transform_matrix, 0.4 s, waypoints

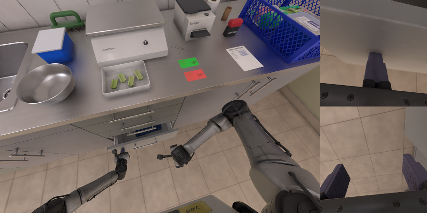R 213 -116 514, 0 0 -100, 100 0 0, 94. L 354 242 359, 78 0 -62, 0 -100 0, 0. Base. Head -15 64. Camera 219 -16 1265, 42 -11 -90, -26 -97 0
right matrix: 0.002 1.000 0.001 0.213 1.000 -0.002 0.001 -0.116 0.001 0.001 -1.000 0.514; gripper: 0.094
left matrix: 0.620 0.000 0.785 0.354 0.000 -1.000 0.000 0.242 0.785 0.000 -0.620 0.359; gripper: 0.000
base: 0.000 0.000 0.000
head: -0.261 1.116

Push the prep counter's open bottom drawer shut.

right matrix: 0.000 1.000 0.001 0.215 1.000 0.000 0.000 -0.116 0.000 0.001 -1.000 0.514
left matrix: 0.580 -0.001 0.814 0.413 -0.001 -1.000 0.000 0.241 0.814 0.000 -0.580 0.359
